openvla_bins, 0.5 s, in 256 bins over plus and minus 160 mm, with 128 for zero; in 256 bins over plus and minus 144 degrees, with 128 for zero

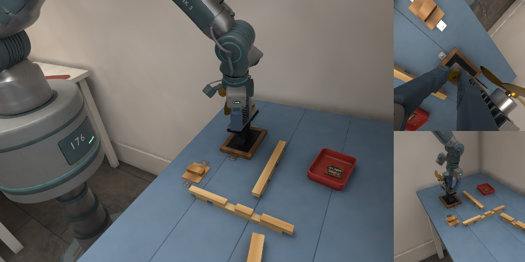R 115 -35 755, 12 64 76, 7 -77 64, 22. Base. Camera 1340, -12 -81 -58

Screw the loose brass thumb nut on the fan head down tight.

133 130 124 134 157 151 97 128 128 128
